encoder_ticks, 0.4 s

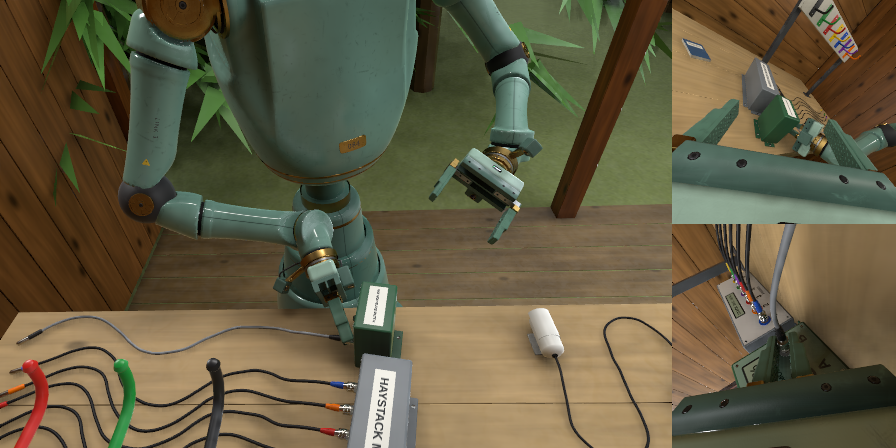R joints 14 32 -70 101 -27 -83 46, 415 -171 47, 92 -14 -36, -32 26 -91, 14. L joints 9 44 -41 113 124 -22 125, 395 74 193, 45 -89 -12, -79 -45 41, 110. Torso joints 419. Base. Camera 792 -361 694, -66 32 -68, 48 88 -5
2209,2415,1249,3192,1736,1099,2572,14,2148,2551,1586,3329,3459,1800,3476,110,419,0,0,2048

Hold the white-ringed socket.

2259,2501,1334,3326,2155,1191,2450,0,2151,2553,1583,3331,3456,1803,3480,110,418,0,0,2048
